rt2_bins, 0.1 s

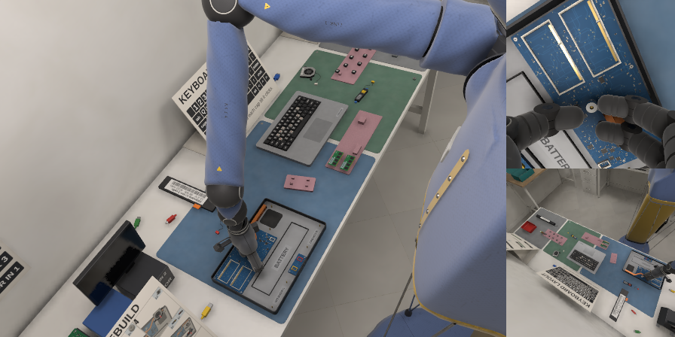R 615 27 26, -2 -4 -100, 74 -68 1, 12, tips 0 -19 158, 15 17 160, -15 16 160. Base. Camera 207 581 1239, 33 -55 -77, -92 -35 -14

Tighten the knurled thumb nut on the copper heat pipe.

0 129 127 128 127 127 161 234 128 128 128 128 128 128 128 128 128 128 128 128
